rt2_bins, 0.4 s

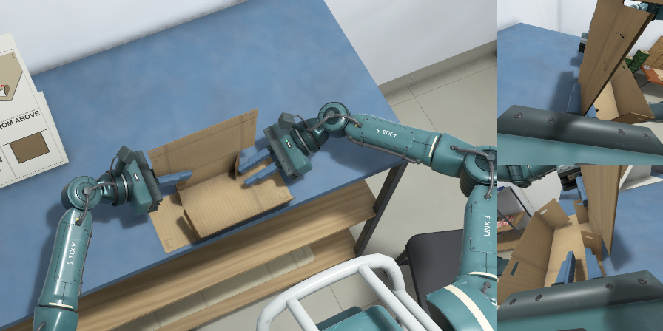R 527 -62 33, -1 91 -42, 100 2 2, 20. L 561 60 76, 3 -93 -38, -100 -2 -2, 1. Base. Camera 2 177 1262, 40 -18 -90, -40 -92 1

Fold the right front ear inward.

0 121 85 130 127 131 128 163 128 128 128 128 128 128 255 128 128 128
